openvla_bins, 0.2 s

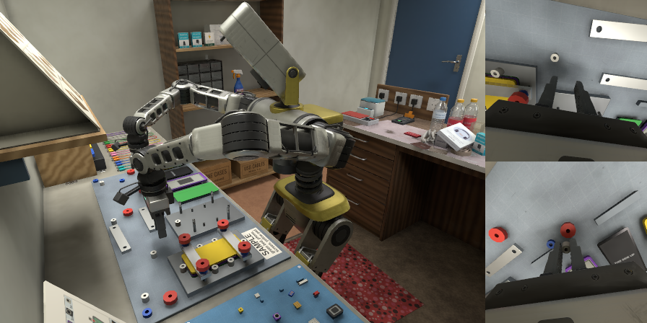R -355 69 1114, 3 91 41, -12 -41 91, 15. L -224 185 835, 3 91 42, -45 -36 82, 32. Base. Camera 1425, -3 -91 -42

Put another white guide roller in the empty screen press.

164 135 109 128 128 128 24 120 144 112 128 128 128 74 128 128 128
